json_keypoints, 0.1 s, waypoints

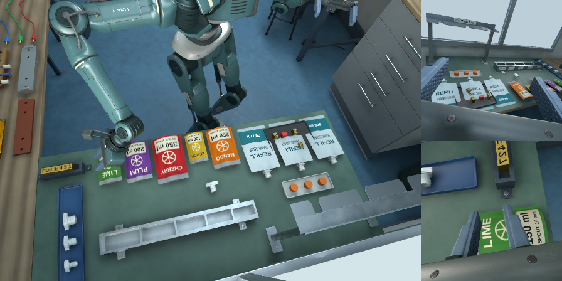R 75 -689 89, -34 -54 -77, -85 53 0, 31. L 389 138 342, 42 -90 -7, -90 -43 2, 110. Base. Camera 491 -722 879, -22 38 -90, 78 63 8
{"right": {"points": [115.8, -624.1, 181.6, 96.4, -702.8, 89.6, 53.5, -675.6, 89.4]}, "left": {"points": [338.0, 246.1, 349.9, 330.2, 110.0, 342.8, 447.7, 165.5, 340.3]}, "base": [0.0, 0.0, 0.000]}

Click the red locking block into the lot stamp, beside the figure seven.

{"right": {"points": [174.8, -566.9, 187.1, 158.9, -646.2, 94.9, 114.9, -620.9, 94.7]}, "left": {"points": [338.1, 246.3, 349.9, 330.3, 110.2, 342.8, 447.8, 165.7, 340.2]}, "base": [0.1, -0.4, 0.000]}
